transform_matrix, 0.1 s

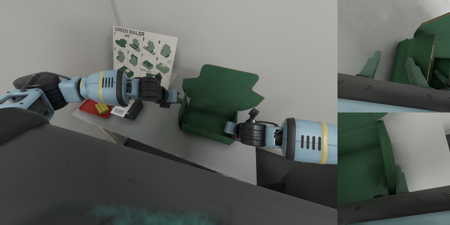R 507 -203 26, 56 -2 -83, -5 -100 0, 9. L 532 95 102, 51 -37 -78, -5 -91 41, 54. Base. Head 16 55. Camera 150 20 564, 55 16 -82, 28 -96 0
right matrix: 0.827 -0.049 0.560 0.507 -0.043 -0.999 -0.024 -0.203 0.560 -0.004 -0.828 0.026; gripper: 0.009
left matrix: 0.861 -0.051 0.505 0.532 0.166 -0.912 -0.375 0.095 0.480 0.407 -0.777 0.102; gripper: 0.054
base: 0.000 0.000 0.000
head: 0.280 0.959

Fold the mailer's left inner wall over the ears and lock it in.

right matrix: 0.814 -0.051 0.579 0.508 -0.041 -0.999 -0.029 -0.204 0.580 0.000 -0.815 0.021; gripper: 0.000
left matrix: 0.866 -0.046 0.498 0.531 0.218 -0.861 -0.460 0.061 0.450 0.507 -0.735 0.098
